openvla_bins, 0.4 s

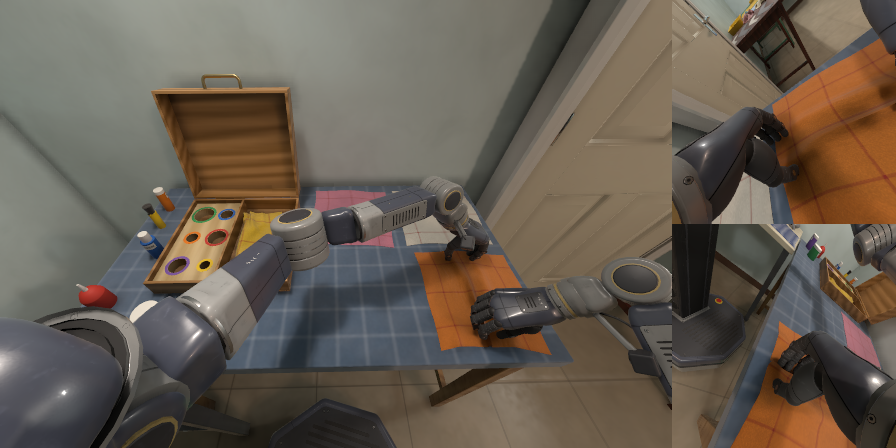R 331 231 501, -1 69 72, -99 -9 7, 21, tips 15 30 123, 21 65 125, 4 67 125, -13 69 122, -28 70 109. L 335 86 639, 2 69 72, -100 7 -3, 48, tips 15 -15 124, 21 -78 125, 4 -78 126, -12 -78 122, -28 -81 109. Base. Head 14 46. Camera 535, 0 -70 -72

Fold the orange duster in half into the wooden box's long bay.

128 128 128 129 126 130 45 128 138 126 128 123 127 128 125 127 128 122 128 128 122 128 128 129 129 128 130 126 49 130 107 123 128 139 126 128 134 126 128 133 128 128 134 128 128 128 128 128 128
